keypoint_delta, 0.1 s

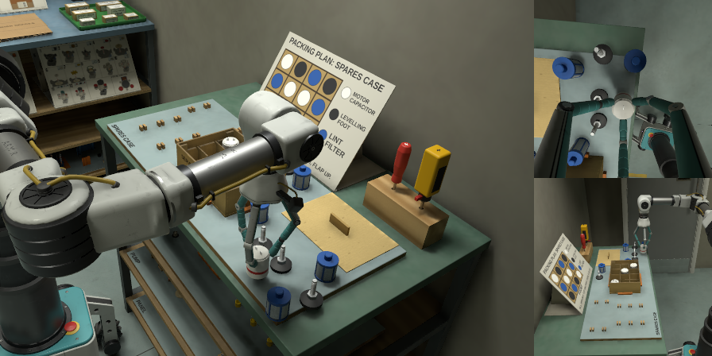R 30 677 713, 0 100 0, -98 0 -17, 38, tips 0 -25 198, 22 13 199, -23 14 199. Base. Camera 764, 4 57 82, 100 -7 0

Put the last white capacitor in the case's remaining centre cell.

R495448519485499496513499501t500510497i486493496m515490495 B500500500
